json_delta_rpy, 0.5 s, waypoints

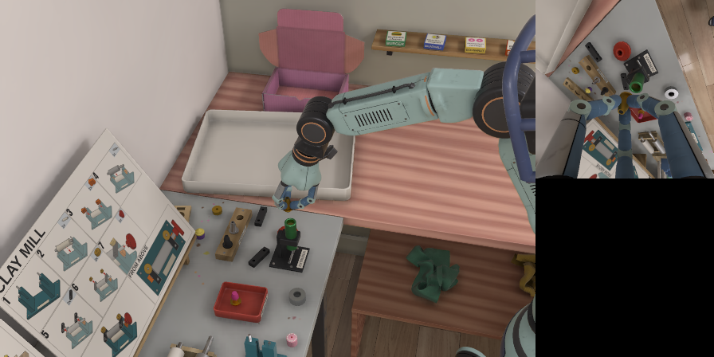R 538 94 184, 30 4 -95, -64 74 -17, 10, tips 0 -14 146, 11 6 145, -11 6 146. Base. Camera -33 1001 1196, 42 -62 -66, -86 -51 -7

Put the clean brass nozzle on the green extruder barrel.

{"arm": {"position": {"x": -8.2, "y": 2.1, "z": -20.0}, "rotation": {"roll": 0.0, "pitch": 0.5, "yaw": 0.1}, "grip": 0.00, "thumb": {"thumb_x": 0.0, "thumb_y": 13.0, "thumb_z": -7.0}, "index": {"index_x": -15.6, "index_y": -7.9, "index_z": -9.1}, "middle": {"middle_x": 17.2, "middle_y": -12.6, "middle_z": -12.0}}, "base": {"forward": -0.5, "left": -0.2, "turn_left": 0.0}}
